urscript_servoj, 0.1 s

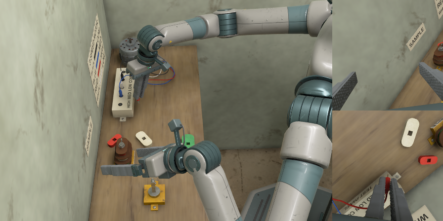R joints 71 3 -66 77 -122 95 -93, 698 92 125, 21 13 -97, 36 91 20, 11. L joints -12 59 45 142 -120 80 1, 496 498 315, 87 1 -49, -22 -89 -40, 128. Torso joints 682. Base. Camera 31 1073 1257, 34 -60 -72, -89 -45 -5
servoj([1.2473, 0.0500, -1.1525, 1.3395, -2.1375, 1.6500, -1.6210]) # right
rq_move(234) # right
servoj([-0.2049, 1.0346, 0.7821, 2.4792, -2.0958, 1.3952, 0.0097]) # left
rq_move(0) # left
set_torso([0.682])
set_base([0.000, 0.000, 0.0000])

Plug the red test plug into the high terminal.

servoj([1.2781, 0.0208, -1.2325, 1.3039, -2.2622, 1.5942, -1.7287]) # right
rq_move(255) # right
servoj([-0.2045, 1.0350, 0.7823, 2.4791, -2.0950, 1.3952, 0.0097]) # left
set_base([0.000, 0.000, -0.0002])
